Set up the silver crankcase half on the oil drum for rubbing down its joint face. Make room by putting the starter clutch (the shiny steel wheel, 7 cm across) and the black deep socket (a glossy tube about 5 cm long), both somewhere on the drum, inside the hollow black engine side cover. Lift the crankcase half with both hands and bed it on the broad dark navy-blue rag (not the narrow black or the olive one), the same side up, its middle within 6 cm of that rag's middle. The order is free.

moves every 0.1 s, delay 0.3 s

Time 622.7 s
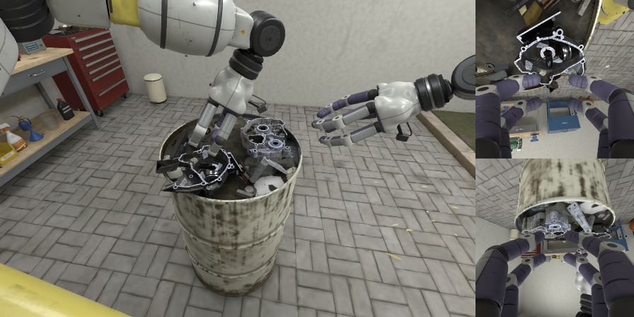C541 R572593398431560540450500413045t530465734i529536735m471535735r471465734e686561263 L477596387450586491497488401059t529542722i529457722m471457722r471543722e410501353

Lt500500499
hold
hold
Lt500501500
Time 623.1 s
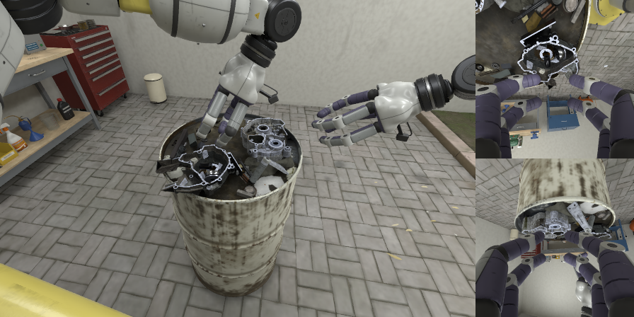C541 R572593398431560540450500413045t530465734i529536735m471535735r471465734e686561262 L481591386450586491497488401060t529543723i529457722m471457722r471543723e414500352

hold
hold
hold
hold
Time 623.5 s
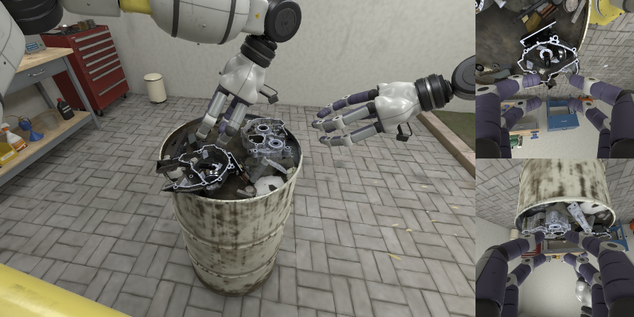C541 R572593398431560540450500413045t530465734i529536735m471535735r471465734e686561262 L480591386450586491497488401060t529543722i529457722m471457722r471543723e414500353

hold
hold
hold
hold
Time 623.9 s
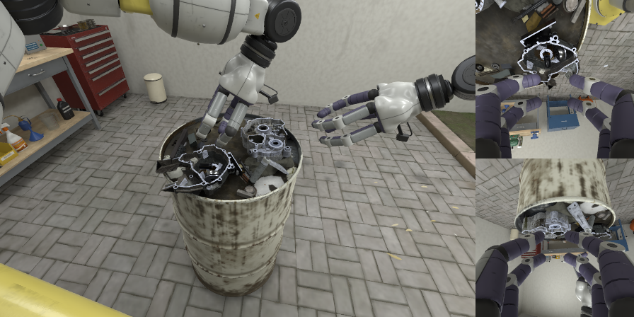C541 R572593398431560540450500413045t530465734i529536735m471535735r471465734e686561262 L480591386450586491497488401061t529543722i529457722m471457722r471543723e414500353

done
